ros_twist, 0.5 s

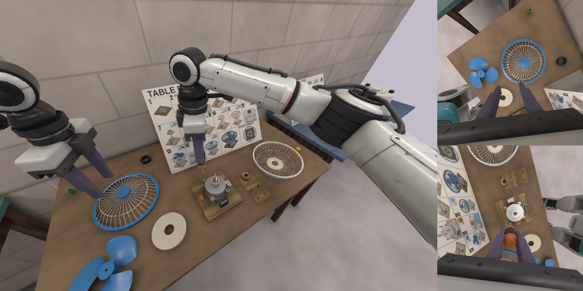R 475 44 228, 0 0 -100, -100 -4 0, 29. L 380 300 229, 0 0 -100, 100 8 0, 50. Base. Camera 153 -3 570, 73 -3 -68, -4 -100 0

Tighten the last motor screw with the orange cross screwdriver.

right_twist: {linear: {x: 0.000, y: 0.001, z: -0.002}, angular: {x: 0.00, y: 0.01, z: 1.99}}
right_gripper: {position: 0.000}
left_twist: {linear: {x: 0.000, y: 0.000, z: 0.000}, angular: {x: 0.00, y: 0.00, z: 0.00}}
left_gripper: {position: 0.050}
cmd_vel: {linear: {x: 0.000, y: 0.000}, angular: {z: 0.000}}
